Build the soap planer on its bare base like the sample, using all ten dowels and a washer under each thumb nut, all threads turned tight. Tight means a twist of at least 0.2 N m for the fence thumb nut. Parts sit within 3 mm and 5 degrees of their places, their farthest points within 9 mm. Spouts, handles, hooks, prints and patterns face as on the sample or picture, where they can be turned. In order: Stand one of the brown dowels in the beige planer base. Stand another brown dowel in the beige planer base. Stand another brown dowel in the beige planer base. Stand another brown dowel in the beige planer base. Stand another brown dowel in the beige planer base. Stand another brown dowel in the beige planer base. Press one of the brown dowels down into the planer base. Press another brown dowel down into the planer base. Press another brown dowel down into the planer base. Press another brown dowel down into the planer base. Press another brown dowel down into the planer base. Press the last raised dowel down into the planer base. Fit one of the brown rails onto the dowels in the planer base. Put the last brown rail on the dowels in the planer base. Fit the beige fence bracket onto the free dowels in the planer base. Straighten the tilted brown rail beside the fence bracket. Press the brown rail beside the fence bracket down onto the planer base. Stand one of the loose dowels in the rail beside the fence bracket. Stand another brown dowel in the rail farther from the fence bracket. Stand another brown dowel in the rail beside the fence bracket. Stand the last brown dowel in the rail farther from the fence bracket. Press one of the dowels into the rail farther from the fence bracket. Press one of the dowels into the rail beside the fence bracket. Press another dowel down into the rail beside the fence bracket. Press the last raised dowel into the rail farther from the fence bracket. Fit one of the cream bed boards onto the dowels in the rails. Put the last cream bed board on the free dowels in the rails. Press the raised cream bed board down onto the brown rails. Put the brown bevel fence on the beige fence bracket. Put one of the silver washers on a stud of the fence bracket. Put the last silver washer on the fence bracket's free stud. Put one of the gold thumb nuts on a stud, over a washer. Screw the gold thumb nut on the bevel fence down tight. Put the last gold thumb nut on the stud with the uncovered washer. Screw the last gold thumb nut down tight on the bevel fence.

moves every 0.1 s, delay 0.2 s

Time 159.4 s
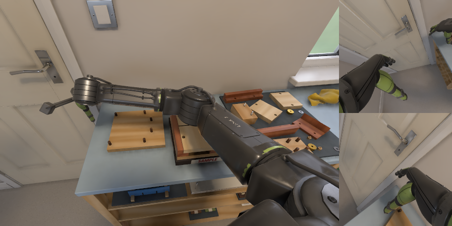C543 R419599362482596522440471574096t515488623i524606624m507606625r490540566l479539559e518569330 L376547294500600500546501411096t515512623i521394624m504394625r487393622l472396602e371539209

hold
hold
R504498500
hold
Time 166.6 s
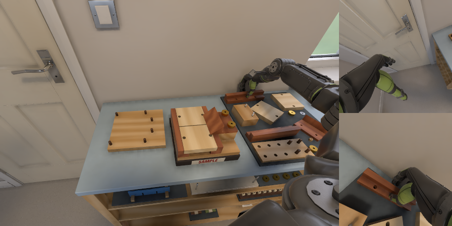C543 R597616412500600503481497598030t515524624i524569625m506569625r490540566l479539560e606561311 L376547295500600500546500411096t515512623i521394624m504394625r487393622l472396602e372539209

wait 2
Rt500505500i500496500m500496500
hold
Rt500505500i500495500m500495500
Rt500504500i500495500m500495500
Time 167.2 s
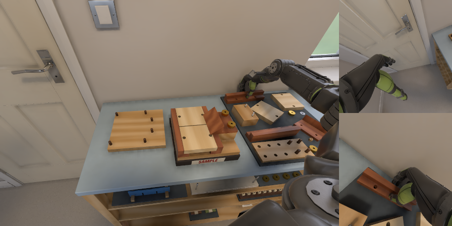C543 R597616412500600503481497598026t515527624i524567625m506567625r490540566l479539560e606561312 L376547295500600500546500411096t515512623i521394624m504394625r487393622l472396602e372539209

Rt500504500i500495500m500495500
Rt500504500i500495500m500495500
Rt500503499i500498499m500499499
Rt501512496i499495498m499495497r500500498l500500498
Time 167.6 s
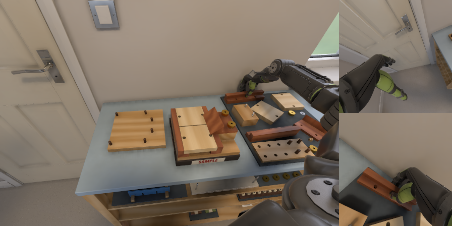C543 R597616412500600503481497598016t515530625i524562626m507562626r490540566l479539560e606561311 L376547295500600500546500411096t515512623i521394624m504394625r487393622l472396602e372539209

Rt502521493i498492497m499492496r500500497
Rt502523492i498490497m499490496l501500497
Ri498489496r500500497
Rm500489496r500500497l501501497
Rr500500497
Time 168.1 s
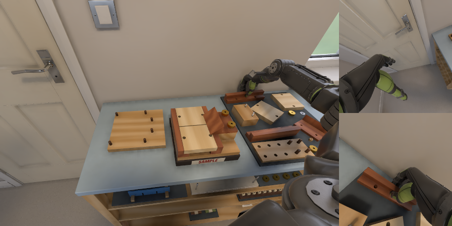C543 R597617412500600503481497598014t515533624i523561625m506561625r490540562l479539557e606561311 L376547295500600500546500411096t515512623i521394624m504394625r487393622l472396602e372539209

Rr500500497l500500498
Rr500500497l500500498
R499496499
R499492498r500501498l500501498
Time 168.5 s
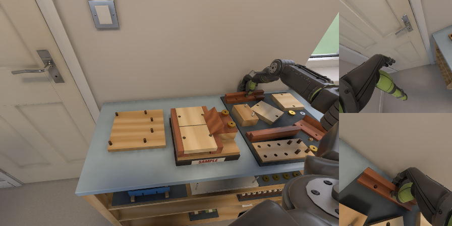C543 R597616412500600503481497598014t515532624i523561625m507561625r491540559l479540554e606561311 L376547295500600500546500411096t515512623i521394624m504394625r487393622l472396602e372539209

R497486497
R492480494500498499500
R482476490500495499500r499501499l500501499
R472474486500492500500
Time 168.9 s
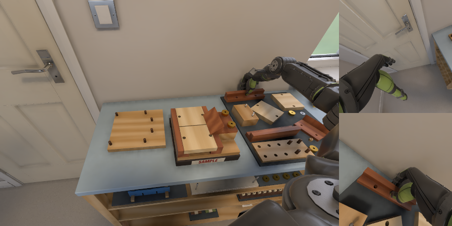C543 R596612411500600503480497598014t515532624i523561625m507561625r491541557l479541552e607560310 L376547295500600500546500411096t515512623i521394624m504394625r487393622l472396602e372539209

R464473483500490501500
R459471482500489501500r500501499l500500499
R456470482500488500500
R454470483500487500500
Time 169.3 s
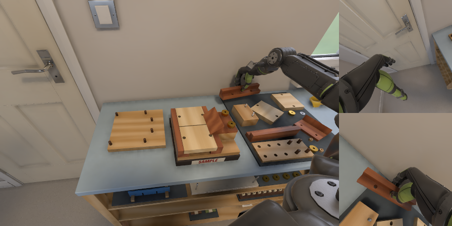C543 R581601404499600503467497594014t515532624i523561625m507561625r490542557l478542551e610557307 L376547295500600500546500411096t515512623i521394624m504394625r487393622l472396602e372539209

R453474483500487500500
R451479482500487500500
R449486482499486501500
R448492482499485501500
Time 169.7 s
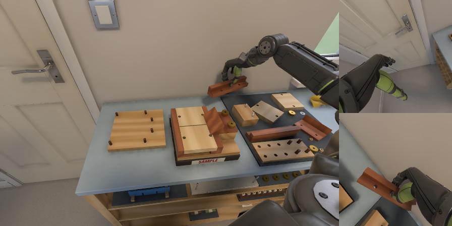C543 R561590397499600504449496586014t515532624i523561625m507561625r490542556l478542551e609556309 L376547295500600500546500411096t515512623i521394624m504394625r487393622l472396602e372539209

R447496481500485500500e489500513
R447498481500486500500e487502513
R448498481500486501500e484503516
R448499481500485501500
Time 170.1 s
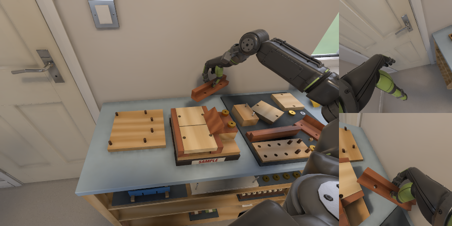C543 R538588390498600503432497573014t515532624i523561625m507561625r490542556l478542551e604557315 L376547295500600500546500411096t515512623i521394624m504394625r487393622l472396602e372539210

R448498481500485500500
R447498482500485500500
R448499482500486501500
R448499481500486501500
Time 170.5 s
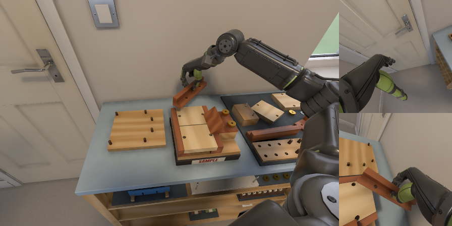C543 R516588382498600502417497556014t515532624i523561625m507561625r490542556l478542551e594559322 L376547295500600500546500411096t515512623i521394624m504394625r487393622l472396602e372539210

R448501481500486500500
R448503482500485500500
R449506482500485500500
R449509482500486501500e462504514
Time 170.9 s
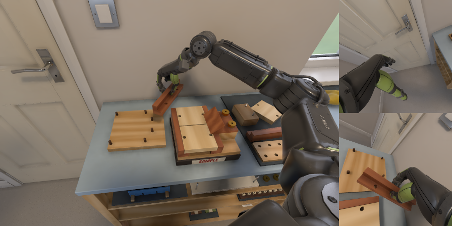C543 R493589374497600501407497537014t515532624i523561625m507561625r490542556l478542551e581562330 L376547294500600500546500411096t515512623i521394624m504394625r487393622l472396602e372539210

R450511482500486501500
R450511482500486501500
R450513482500486500500
R450512482501487500500
